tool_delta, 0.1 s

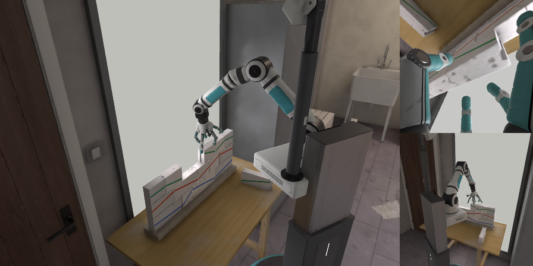R 27 793 1477, 16 97 20, -77 -1 63, 77, tips 0 -48 146, 103 -33 137, 27 37 147, -27 37 146, -103 -34 137. Base. Camera 1141, -1 45 89, 100 3 0

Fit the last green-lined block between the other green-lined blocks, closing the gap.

R470470491504515521505t500499500i507498495m501502500r498502500l493498495 B500500500
